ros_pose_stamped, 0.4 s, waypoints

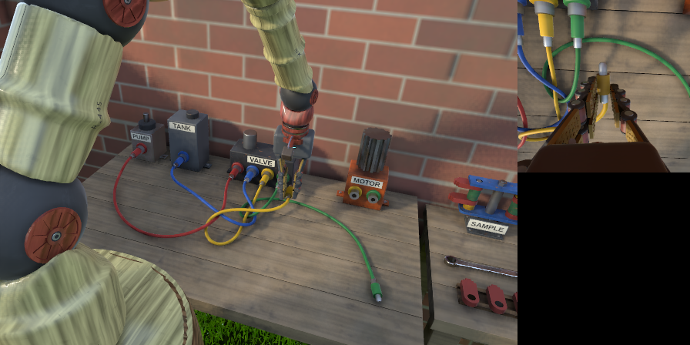R 657 -149 97, 6 1 -100, 9 -100 0, 18. Base. Camera -181 -309 693, 81 24 -54, 31 -95 4
pose: {position: {x: 0.6566, y: -0.1487, z: 0.0972}, orientation: {x: -0.998, y: -0.047, z: -0.028, w: 0.003}}
gripper: {position: 0.0179}
base: {forward: 0.0000, left: 0.0000, turn_left: 0.000}

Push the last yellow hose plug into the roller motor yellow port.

pose: {position: {x: 0.6783, y: -0.3072, z: 0.0821}, orientation: {x: -1.000, y: -0.010, z: -0.029, w: -0.002}}
gripper: {position: 0.0090}
base: {forward: 0.0001, left: 0.0000, turn_left: 0.000}
